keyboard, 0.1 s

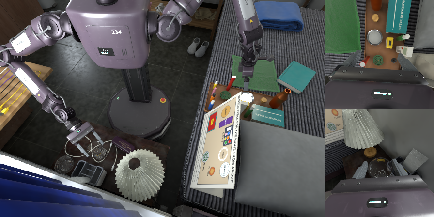R -335 787 254, 62 48 -63, -71 0 -70, 72. L 446 720 607, 28 96 -9, -31 0 -95, 110. Base. Camera 973, -1 86 51, 100 1 0

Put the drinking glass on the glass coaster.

R> a17 w4 k1 e6 l1 x3
